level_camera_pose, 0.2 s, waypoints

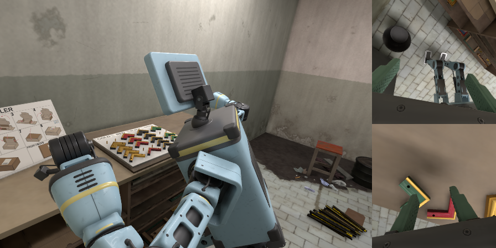R 164 531 1532, 0 100 0, 10 0 100, 52. L -220 443 484, 4 97 25, 18 -26 95, 110. Base. Camera 1486, 4 34 94, 99 -11 0
R541633633500600500510500600052 L445611371504597525518474595110 B500500500

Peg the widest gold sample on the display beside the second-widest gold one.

R550633643500600500513500599052
